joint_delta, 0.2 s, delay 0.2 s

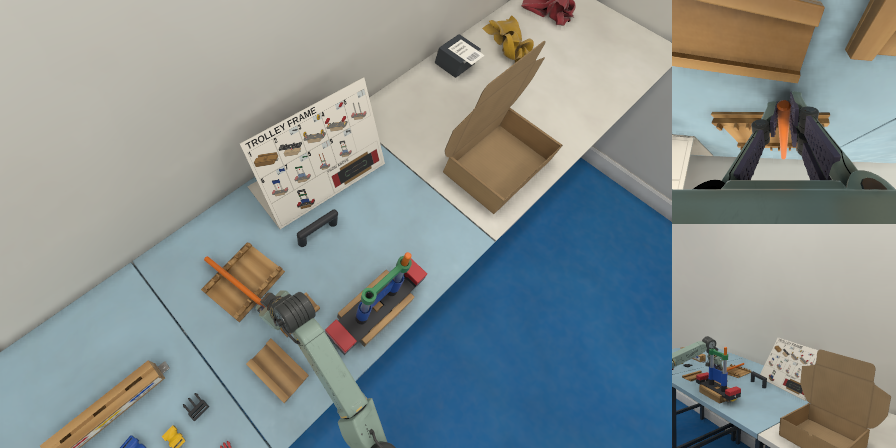R joints 71 69 -62 74 -112 82 164, 819 -367 30, 46 8 -88, -17 99 0, 14. Torso joints 603. Base. Camera 486 -270 1142, 32 -33 -89, -67 -74 3

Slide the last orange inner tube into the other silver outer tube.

R508530522517527533503492 B500500500
